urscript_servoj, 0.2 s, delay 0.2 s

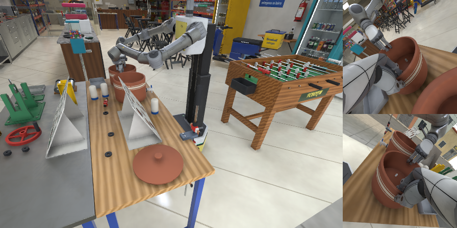R joints 38 64 -47 84 -74 58 116, 584 -294 936, 0 0 -100, 27 96 0, 1, tips 17 40 134, 26 56 136, 4 59 135, -11 47 60. L joints 61 18 -51 74 86 -74 -52, 647 -65 934, 0 0 -100, 28 96 0, 1, tips 17 -42 133, 26 -60 135, 6 -58 135, -11 -47 60. Torso joints 811. Base. Camera 816 1442 1481, -34 -77 -54, -92 38 4
servoj([0.6572, 1.1140, -0.8270, 1.4588, -1.2860, 1.0196, 2.0269]) # right
rq_move(252) # right
set_thumb([0.017, 0.040, 0.134]) # right
set_index([0.026, 0.056, 0.136]) # right
set_middle([0.004, 0.059, 0.135]) # right
set_ring([-0.011, 0.047, 0.060]) # right
servoj([1.0572, 0.3145, -0.8940, 1.2918, 1.5008, -1.2944, -0.8992]) # left
rq_move(253) # left
set_thumb([0.017, -0.042, 0.133]) # left
set_index([0.026, -0.060, 0.135]) # left
set_middle([0.006, -0.058, 0.135]) # left
set_ring([-0.011, -0.047, 0.060]) # left
set_torso([0.811])
set_base([0.000, 0.000, 0.0000])

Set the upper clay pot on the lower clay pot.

servoj([0.6646, 1.1337, -0.8227, 1.4900, -1.2855, 1.0229, 2.0540]) # right
rq_move(255) # right
set_thumb([0.020, 0.076, 0.116]) # right
set_index([0.020, 0.036, 0.126]) # right
set_middle([0.005, 0.044, 0.126]) # right
servoj([1.0649, 0.3300, -0.8860, 1.3298, 1.5029, -1.3082, -0.8691]) # left
rq_move(255) # left
set_thumb([0.019, -0.073, 0.117]) # left
set_index([0.022, -0.043, 0.127]) # left
set_middle([0.005, -0.040, 0.125]) # left
